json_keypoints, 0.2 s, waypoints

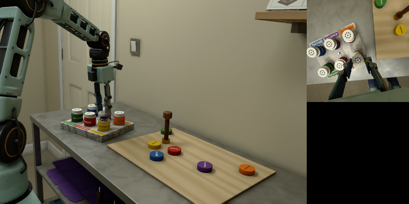R 464 242 125, 10 2 -99, 15 -99 -1, 42. Base. Camera -78 -723 450, 62 74 -25, 77 -63 5
{"arm": {"points": [451.8, 239.3, 243.9, 459.4, 272.4, 124.7, 468.9, 211.5, 124.3]}, "base": [0.0, 0.0, 0.000]}

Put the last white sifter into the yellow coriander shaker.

{"arm": {"points": [451.8, 240.9, 234.6, 461.9, 266.1, 115.3, 469.3, 218.8, 115.5]}}
